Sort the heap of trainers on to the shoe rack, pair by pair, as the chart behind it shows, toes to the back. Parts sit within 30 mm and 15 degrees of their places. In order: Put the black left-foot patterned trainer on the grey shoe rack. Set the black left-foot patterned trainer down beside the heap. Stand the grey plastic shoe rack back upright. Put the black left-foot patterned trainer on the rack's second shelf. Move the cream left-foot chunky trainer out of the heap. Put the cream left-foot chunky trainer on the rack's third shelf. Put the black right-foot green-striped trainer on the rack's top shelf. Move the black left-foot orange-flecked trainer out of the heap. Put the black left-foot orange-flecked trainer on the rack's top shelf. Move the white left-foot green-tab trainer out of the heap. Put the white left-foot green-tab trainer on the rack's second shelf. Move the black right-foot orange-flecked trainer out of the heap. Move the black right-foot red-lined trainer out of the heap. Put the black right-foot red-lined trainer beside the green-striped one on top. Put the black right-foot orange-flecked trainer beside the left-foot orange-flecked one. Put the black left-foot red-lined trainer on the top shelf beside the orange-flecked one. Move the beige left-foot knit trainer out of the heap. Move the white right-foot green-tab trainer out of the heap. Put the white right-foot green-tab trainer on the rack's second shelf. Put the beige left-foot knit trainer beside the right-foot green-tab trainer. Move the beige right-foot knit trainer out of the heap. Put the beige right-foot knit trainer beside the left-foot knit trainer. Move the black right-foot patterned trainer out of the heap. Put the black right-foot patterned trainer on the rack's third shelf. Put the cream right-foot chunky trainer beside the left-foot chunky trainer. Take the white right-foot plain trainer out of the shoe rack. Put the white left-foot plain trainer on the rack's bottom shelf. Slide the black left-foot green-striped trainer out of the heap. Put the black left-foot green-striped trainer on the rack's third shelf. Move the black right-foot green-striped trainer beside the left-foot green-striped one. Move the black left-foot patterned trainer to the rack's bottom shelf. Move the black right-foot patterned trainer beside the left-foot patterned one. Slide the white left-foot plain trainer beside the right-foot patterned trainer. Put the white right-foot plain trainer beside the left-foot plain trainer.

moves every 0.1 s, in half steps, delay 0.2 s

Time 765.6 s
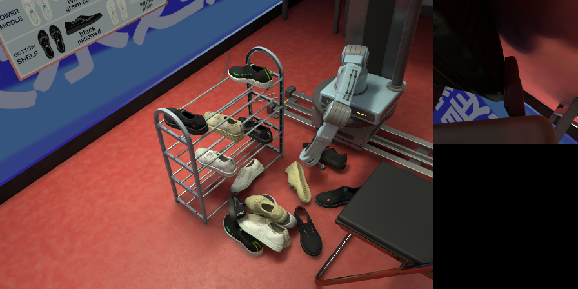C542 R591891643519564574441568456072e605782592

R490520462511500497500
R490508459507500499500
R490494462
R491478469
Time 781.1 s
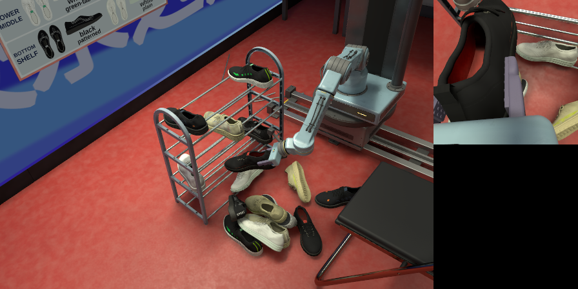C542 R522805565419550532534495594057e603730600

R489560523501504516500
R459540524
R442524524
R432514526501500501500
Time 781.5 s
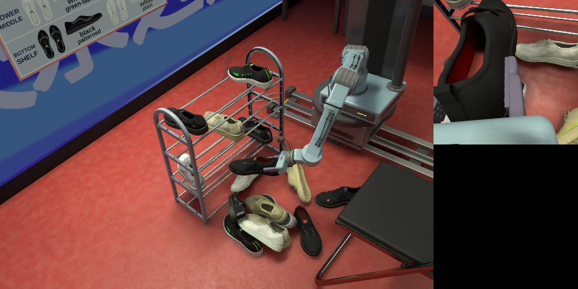C542 R526819568414538535537498593057e608742594

R432516526
R431516524
R432514523
R432514526
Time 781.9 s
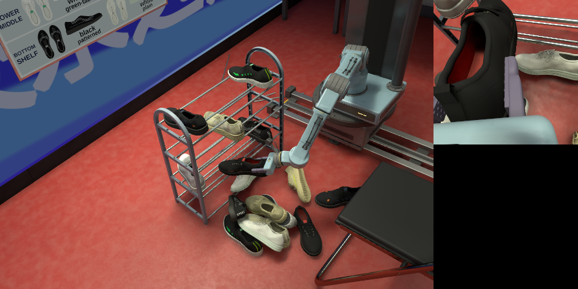C542 R510824575414537536537497593057e597750597

R434514524
R442512521
R452510517
R470506510
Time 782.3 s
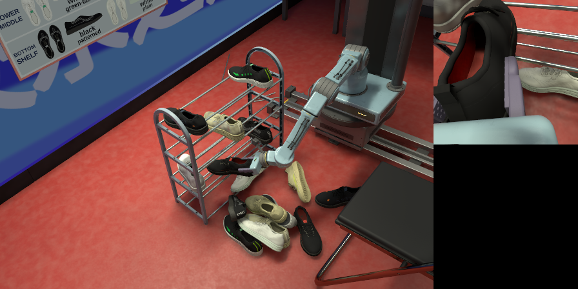C542 R497827579414537536538497593057e589756600

hold
hold
hold
hold
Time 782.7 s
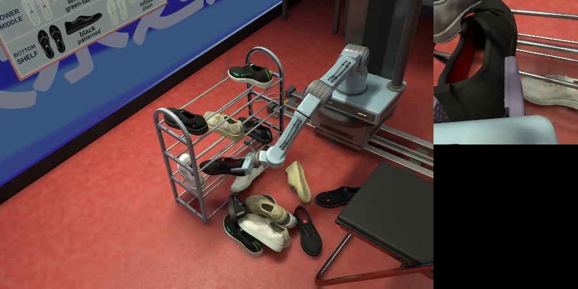C542 R490829582414537536537497593057e585759603

hold
R487498504
R475498509
R479500507
R493500501
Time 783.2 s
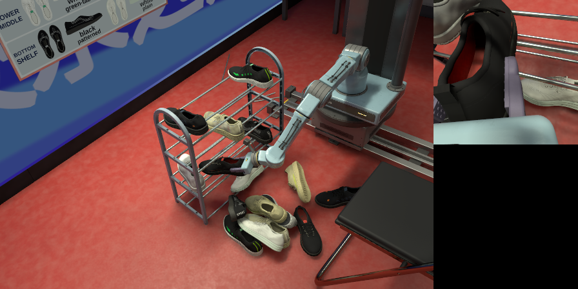C542 R489829582414537536537497593057e585760603

hold
hold
R493500501
R489500503
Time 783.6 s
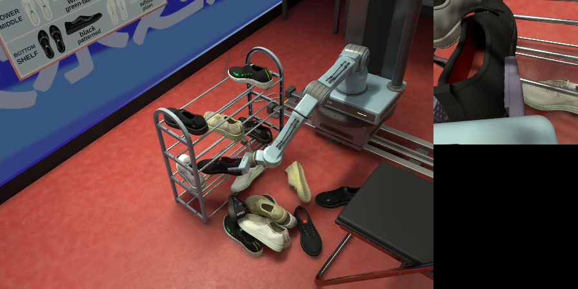C542 R487829583414537536538497593057e583761604

hold
hold
hold
hold
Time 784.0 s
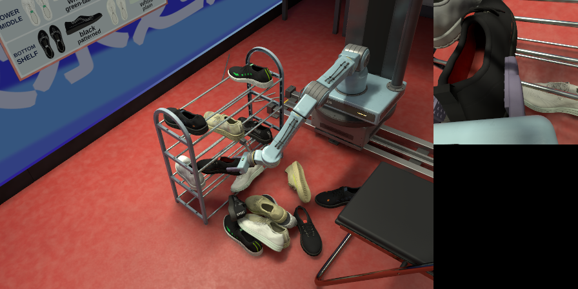C542 R486829584414537536538497593057e582762605

R494498500
R489498503
hold
hold
hold
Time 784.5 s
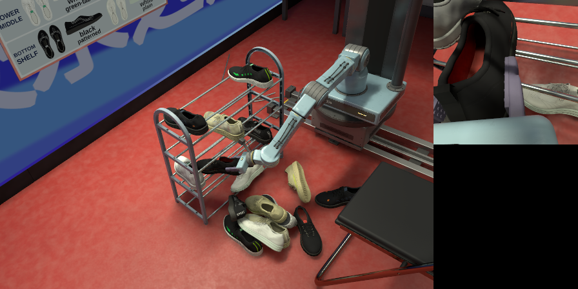C542 R484829584414537536538497593057e581763605

R493498501
R489498503
hold
hold
hold
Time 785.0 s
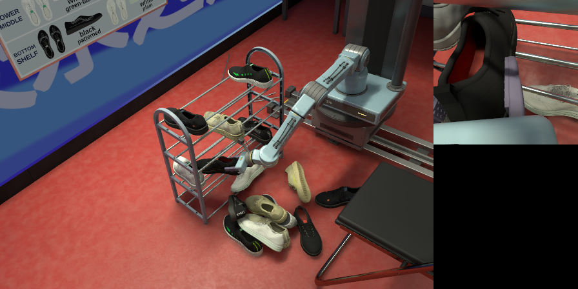C542 R483829584414537536538497593057e580763606

R520494491
R542486483e527466484
R562476474e538452479
R571470472499500501500
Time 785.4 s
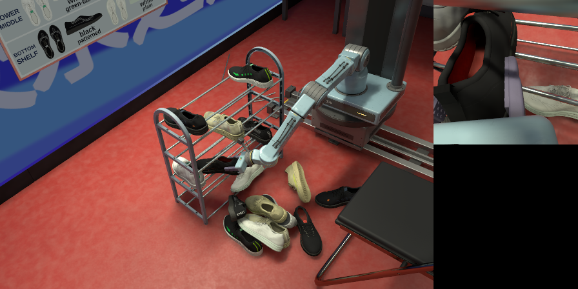C542 R484829584414537536538497593057e581762605

R575466470
R575466470
R575466470
R575466470
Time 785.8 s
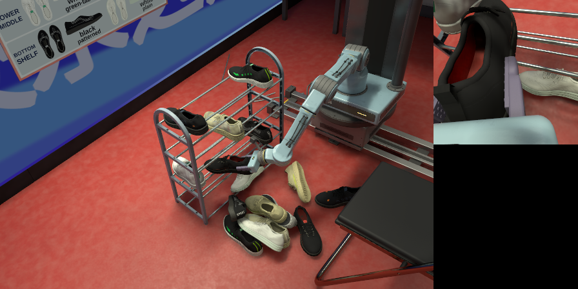C542 R501822577414537535537498593057e593749599

R575466470
R576468469
R586468464
R595468459501498501500
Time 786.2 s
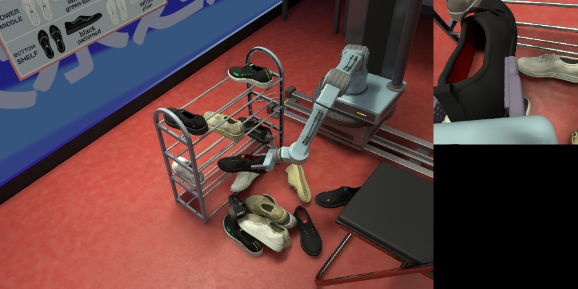C542 R515816571414537535537498593057e602742596

R592452456501488501500e561448498
R578428459500476500500e554424514
R544402470500462497500e541396538
R510386479500450497500e524382558
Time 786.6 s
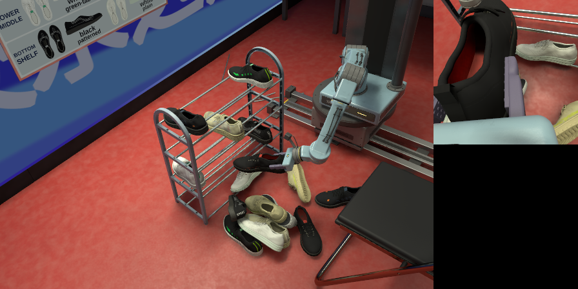C542 R537806562412537530531497595057e618729595

R489380486500444497500e509382574
R483378489501442496500
R482382490501444496500
R480378492500442497500
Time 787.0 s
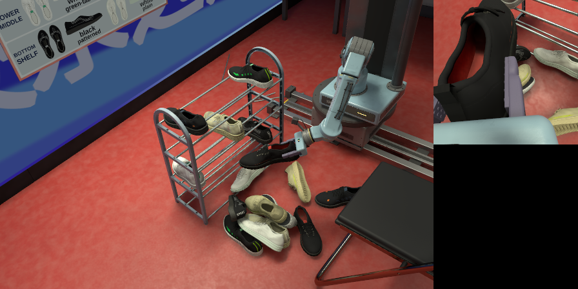C542 R539782557408540495493497600057e621704610

R482382496501442496500
R482382504503442494500
R482390516506446494500
R482398527507450493500
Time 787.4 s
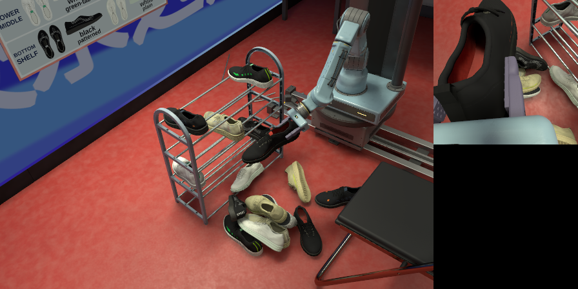C542 R536757555421543457451496587057e618686632

R483410534508454494500
R485418538508460494500
R486428537508464494500
R486430537507464496500
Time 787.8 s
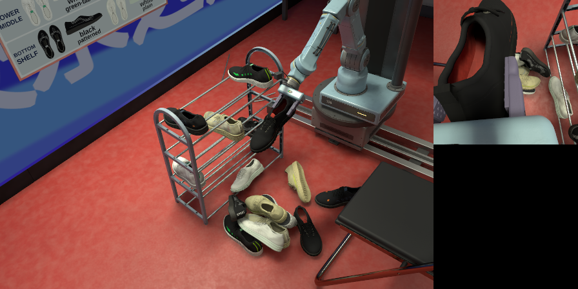C542 R533736562444551435423495563057e612678652

R485432538507466496500
R486434537507466496500
R487434535507466496500
R486436534506468494500
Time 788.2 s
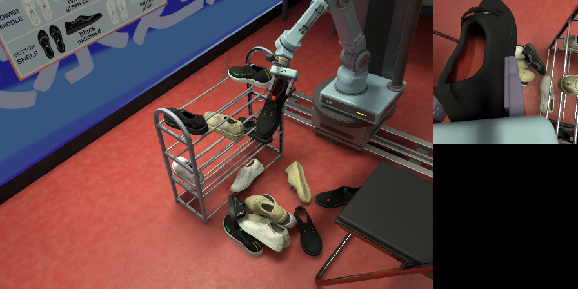C542 R531722570464558427409495540057e608677662

R487442533506472494500
R487450530506476494500
R492468517503484497500
R494486506
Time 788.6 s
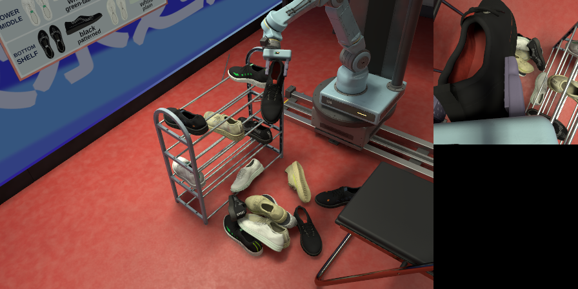C542 R529711577482563425402496520057e604678664

hold
hold
hold
hold
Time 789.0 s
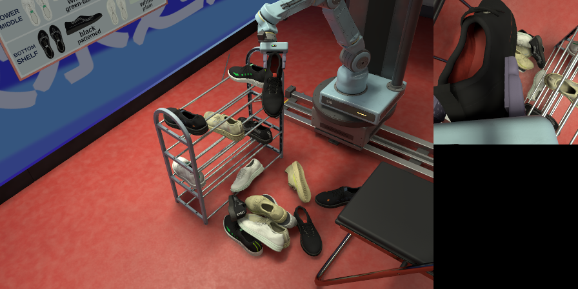C542 R528707579488565425401497513057e601679664

B500498500
B500491500
R499498501499500499500 B499480500
B499467501
R499498501 B500457501
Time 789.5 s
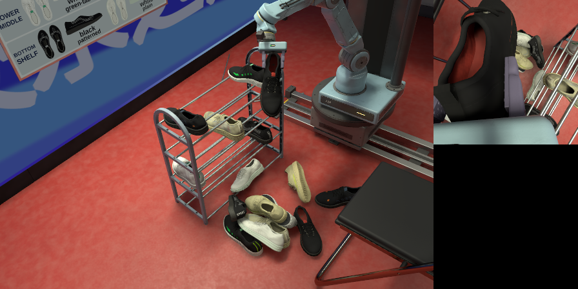C542 R525707582488565425401497513057e598680667

B500448501
B500443500
B499438501
B499437501
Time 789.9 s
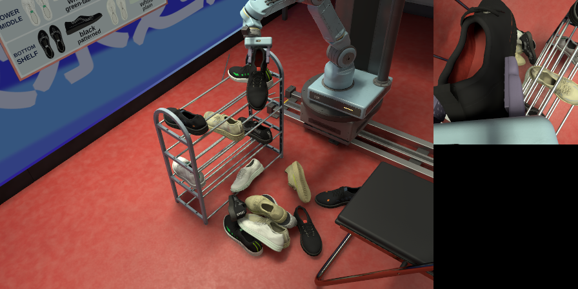C542 R510707596489565425401498513057e582680681

B500438501
B499441501
B499446501
B500453500
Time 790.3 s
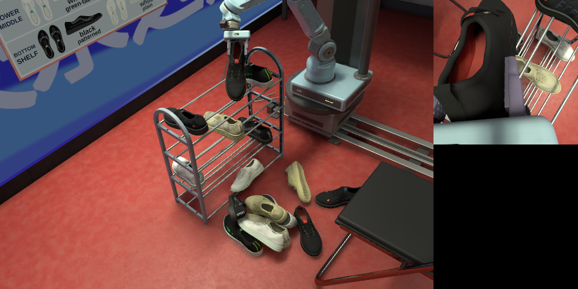C542 R490707614489565425401498513057e562680699

R501500499 B500463500
B499473500
B500485501
hold
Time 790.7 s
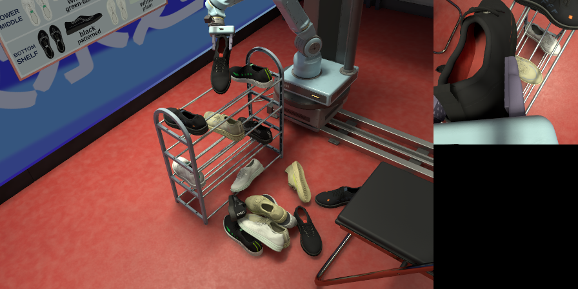C542 R478707625489565425401498512057e550680711

hold
hold
hold
hold
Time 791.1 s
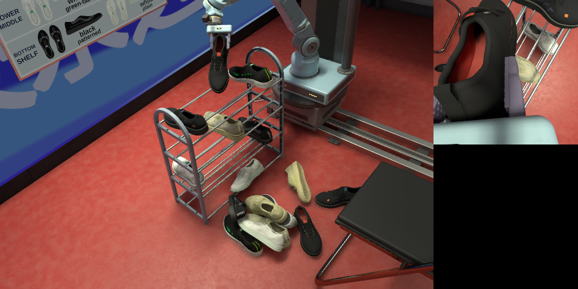C542 R477707625489565425401498512057e549680711

R477504509493506501500
R451510518487512504500
R421520531482520507500
R401522537477526509500
R387528543475528509500
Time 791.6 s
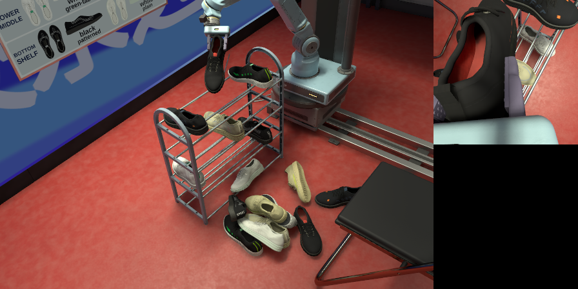C542 R470709628483560422402496519057e546681713

R383528547473528510500
R383528547473530510500
R384532548473530510500e436540533
R394544550477526509500
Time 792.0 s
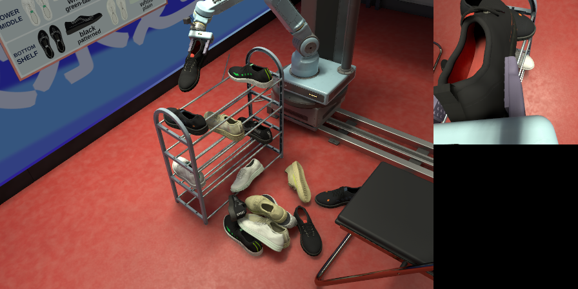C542 R446715637462543418408495540057e536686717

R407560554483520506500
R434582552494512500500
R458602554506506494500
R480610548511498491500
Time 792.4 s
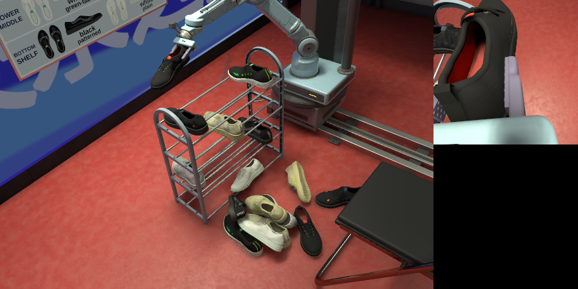C542 R424726648446529421417497556057e522696724

R487616550514496491500
R490618550516496490500e466536520
R492616548516496487500e466538517
R492616545514494489500
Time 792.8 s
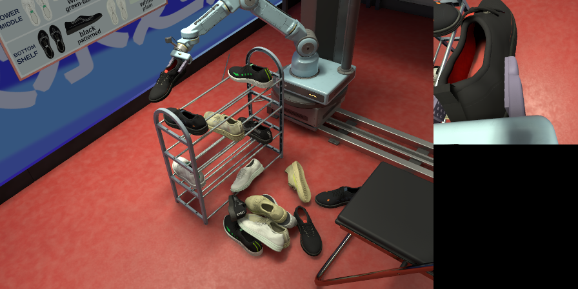C542 R420747658448539424417497555057e517701727

R492618542514494491500
R490618535508494494500
R489620523503494497500
R487620504494494500500
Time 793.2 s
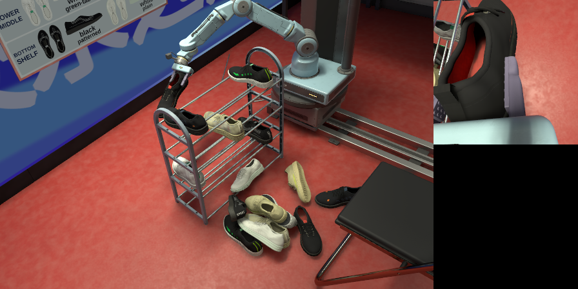C542 R418776669455552428414497551057e507714730

R489618486487492504500
R487618476483490509500e451624533
R486614475479490510500
R486610472479490510500
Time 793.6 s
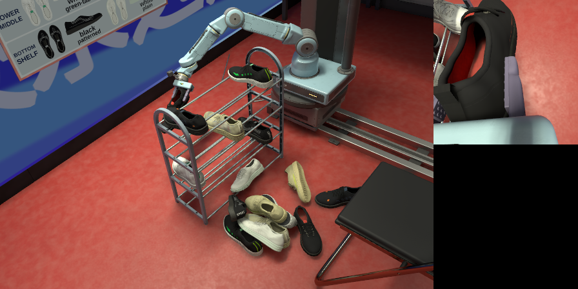C542 R415800669458550424412499547057e499729733

R487604473480492511500
R490584476483494509500
R493562484487496504500
R497530492
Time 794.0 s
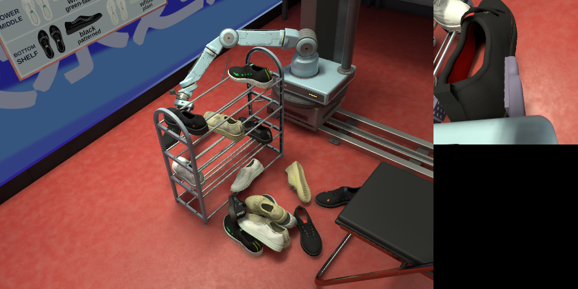C542 R412824663461535415409498541057e492758736

R499510499
R500496500499500501500
hold
hold
